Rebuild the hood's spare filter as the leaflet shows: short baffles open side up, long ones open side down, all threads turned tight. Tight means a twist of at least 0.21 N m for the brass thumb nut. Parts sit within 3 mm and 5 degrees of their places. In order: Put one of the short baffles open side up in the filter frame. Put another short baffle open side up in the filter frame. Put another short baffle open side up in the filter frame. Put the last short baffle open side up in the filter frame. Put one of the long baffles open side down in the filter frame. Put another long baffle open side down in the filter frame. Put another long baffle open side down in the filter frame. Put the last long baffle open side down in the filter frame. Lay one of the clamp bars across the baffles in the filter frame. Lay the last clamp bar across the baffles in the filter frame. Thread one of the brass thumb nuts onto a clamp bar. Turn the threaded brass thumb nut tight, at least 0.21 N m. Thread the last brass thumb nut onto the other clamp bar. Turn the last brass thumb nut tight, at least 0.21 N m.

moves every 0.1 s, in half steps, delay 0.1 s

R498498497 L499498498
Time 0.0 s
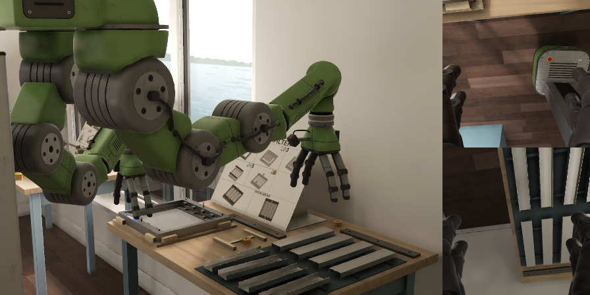C511 R560590574500600500448500586126t518426647i518574647m482574647r482426647e512543514 L440615618500600500552500415126t518574647i518426647m482426647r482574647e418580550

B500502500
B501506500
B502512500
B503519500
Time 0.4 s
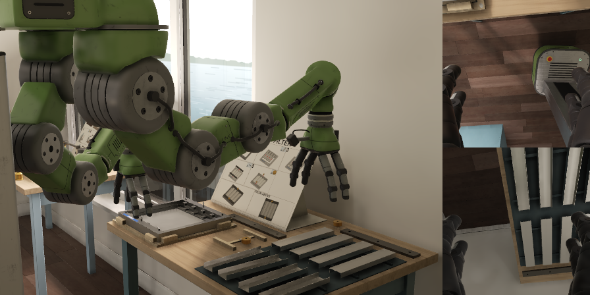C511 R559590575500600500448500586126t518426647i518574647m482574647r482426647e511543517 L439615620500600500552500415126t518574647i518426647m482426647r482574647e418580552

B504526501
B505531501
B506537501
B507541501
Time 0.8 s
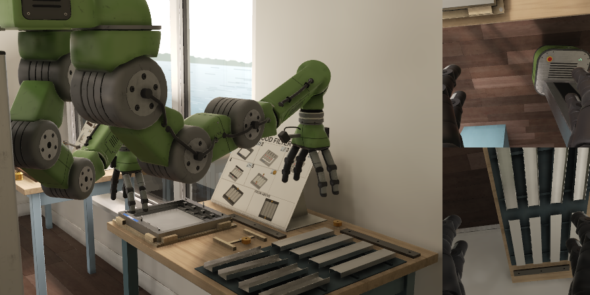C511 R554590588500600500448500586126t518426647i518574647m482574647r482426647e506543529 L434615633500600500552500415126t518574647i518426647m482426647r482574647e412580564

B507546501
B508550501
B509554501
L497500499 B509557501
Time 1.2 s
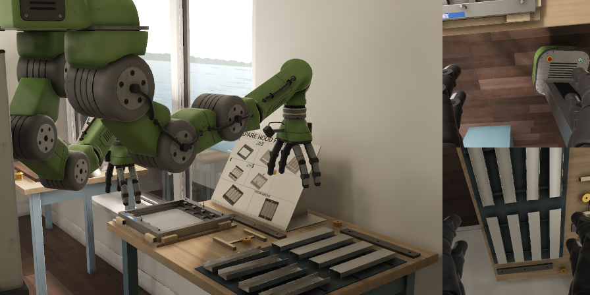C511 R545590609500600500448500585126t518426647i518574647m482574647r482426647e498543550 L426615653500600500552500415126t518574647i518426647m482426647r482574647e404580584

B509559501
B510561501
B510562502
B510562502
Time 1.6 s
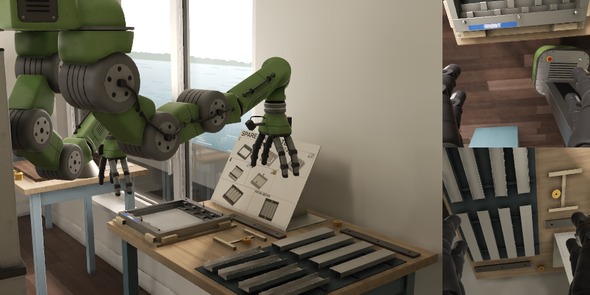C511 R535590634500600500448500585126t518426647i518574647m482574647r482426647e488543575 L415615678500600500553500415126t518574647i518426647m482426647r482574647e394580609

B510563501
B510562501
B509560501
B509558502
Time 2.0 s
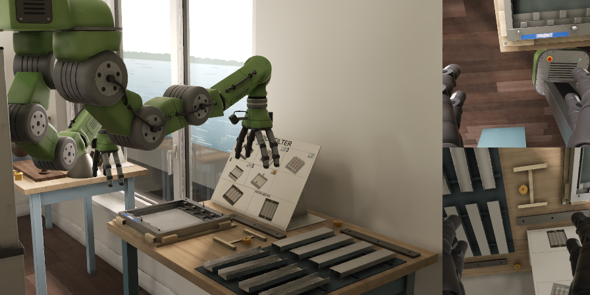C511 R524590660500600500447500585126t518426647i518574647m482574647r482426647e477543600 L404616703500600500553500415126t518574647i518426647m482426647r482574647e383580634

B509556501
B508552501
B508548501
B507544501
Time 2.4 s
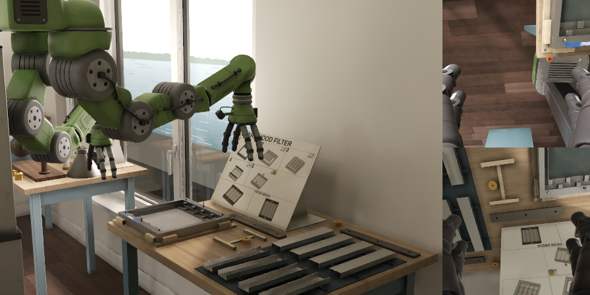C511 R514590682500600500447500585126t518426647i518574647m482574647r482426647e468543621 L394616724500600499553500415126t518574647i518426647m482426647r482574647e374580655

B506539501
B505534501
B505528501
B504522500
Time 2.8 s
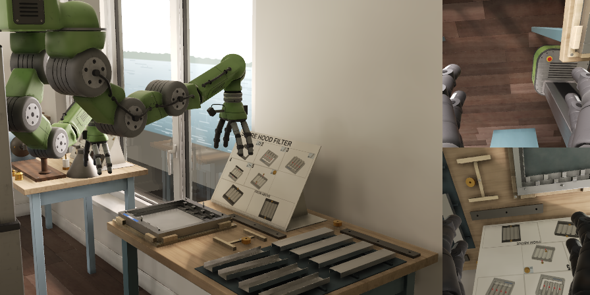C511 R508590696500600500447500585126t518426647i518574647m482574647r482426647e462543636 L388616738500600499554500416126t518574647i518426647m482426647r482574647e368580669

B502516500
B501510500
hold
hold
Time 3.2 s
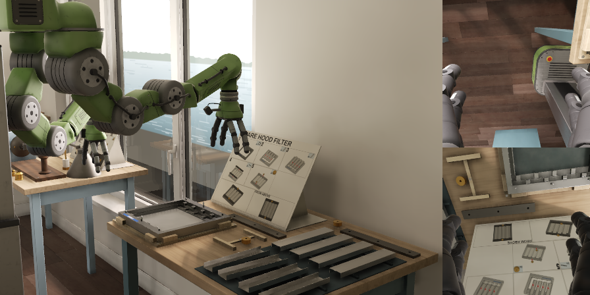C511 R506590701500600500447500585126t518426647i518574647m482574647r482426647e460543640 L386616743500600499554500416126t518574647i518426647m482426647r482574647e366580673

hold
hold
hold
R499500494 L493500504
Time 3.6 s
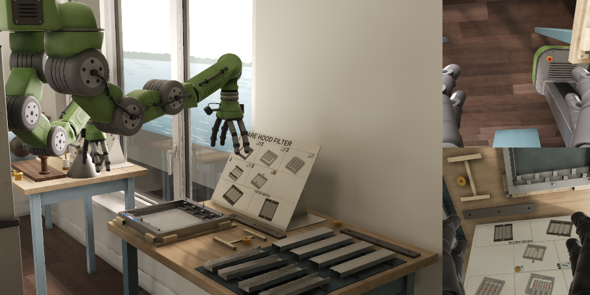C511 R507590700500600500447500585126t518426647i518574647m482574647r482426647e460543640 L386615742500600500554500416126t518574647i518426647m482426647r482574647e366580673

R508510468t500506500i500494500m500494500r500506500 L472500520500506500500
R519522435t500512500i500489500m500489500r500511500 L447500541500512500500
R526530410500498500500i500489500m500489500r500511500 L428500556502516499500
R530534398t500509499i500489499m500489499r500511499 L417502565503520501500
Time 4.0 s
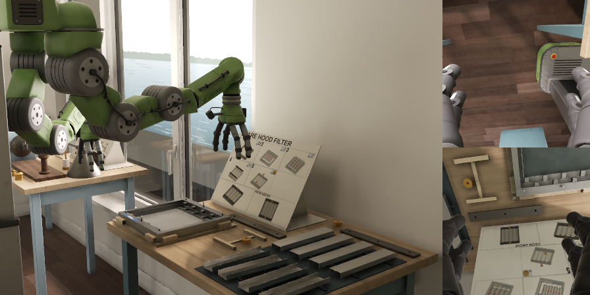C511 R510594689500600500446500584111t518437647i518564647m482564647r482436647e460549632 L376616751500600499547499412126t518574647i518426647m482426647r482574647e366580679

R531536396498498501500t500506500i500489500m500489500r500511500 L412502567501520502500
R531538396498498501500t500506500i500489500m500489500r500511500 L416504567501518502500
R531538396498498501500t500506500i500488500m500488500r500512500 L433512553503514501500
R533538395498498501500t500506500i500489500m500489500r500511500 L455516534503510501500
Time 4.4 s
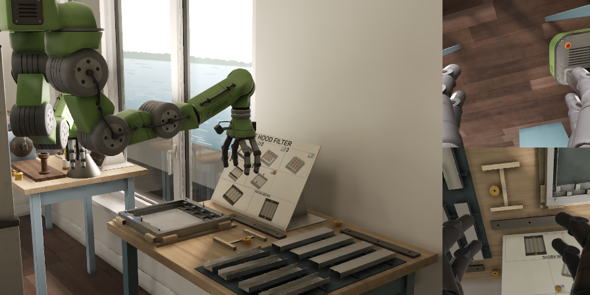C511 R517603667500600500445500584091t518444647i518551647m482551647r482449647e459558618 L360618765500600499535499406126t518574647i518426647m482426647r482574647e363579692

R533538395t500507500i500489500m500489500r500511500 L478510514503506501500
R532538393500498500500t500508500i500488500m500488500r500512500e499520448 L494502501
R532538393t500509500i500488500m500488500r500512500 L500498496
R533538395498498501500t500509500i500488500m500488500r500512500
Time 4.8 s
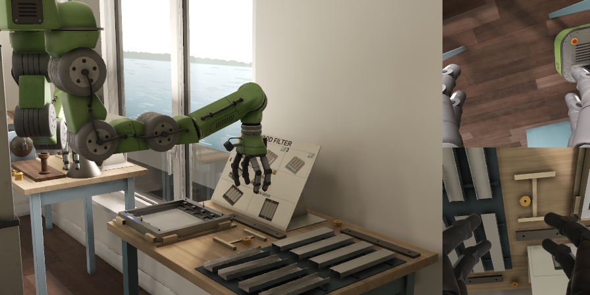C511 R524611645500600501444499583068t518453647i518538647m482538647r482462647e458563607 L357619767500600500533500405126t518574647i518426647m482426647r482574647e362579693

R531538396497498499500t500509500i500488500m500488500r500512500
R530536398499498498500t500510500i500488500m500488500r500512500
R530536398500498500500t500512500i500488500m500488500r500513500
R532536397t500512500i500494500m500494500r500506500
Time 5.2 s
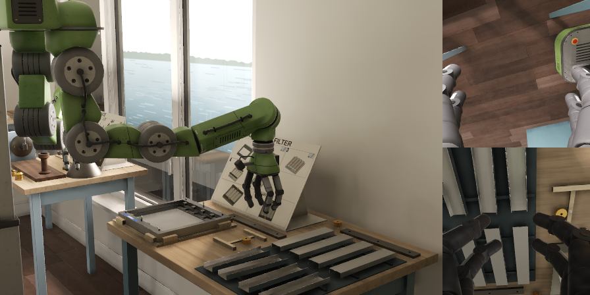C511 R531619623500600501443499582043t518465647i518524647m482524647r482476647e459568597 L357619767500600500533500406126t518574647i518426647m482426647r482574647e362580693

R531538396499498498500t500512500i500494500m500494500r500505500
R531536396499498498500t500512500
R529536397499498498500t500505499i500489497m500489497r500511497
R530536398t500502500i500499500m500499500r500501500
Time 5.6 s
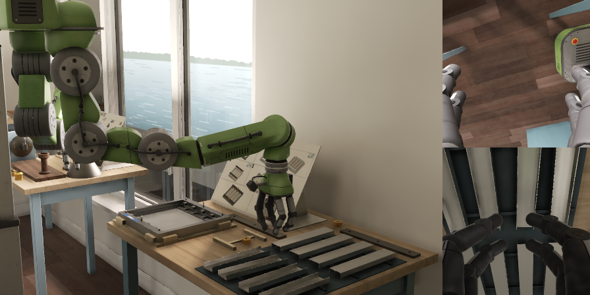C511 R538627600500600501441499581022t518479647i518518647m482518647r482482647e462570589 L357619767500600500533500406126t518574647i518426647m482426647r482574647e362580693

R530536398497498499500t500503499i500497499m500497499r500503499e526498465
R530536398t500503500i500504501m500504501r500496501e530494463
R530536398499498498500
R529536404
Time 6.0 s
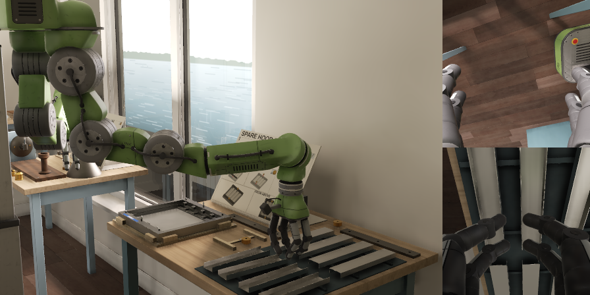C511 R545636578499600500440499580020t518482646i518517646m482517646r482483646e469570581 L357619767500600500533500406126t518574647i518426647m482426647r482574647e362580693

R522536428499498498500
R511536457
R504522482
hold
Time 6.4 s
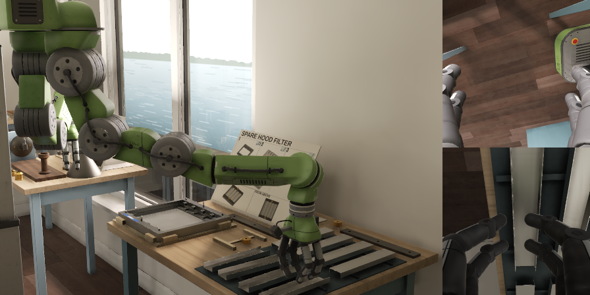C511 R549643568499600500439499580020t518482646i518518646m482518646r482482646e473570576 L357619766500600500533500406126t518574647i518426647m482426647r482574647e362580693

R498498501
hold
hold
hold
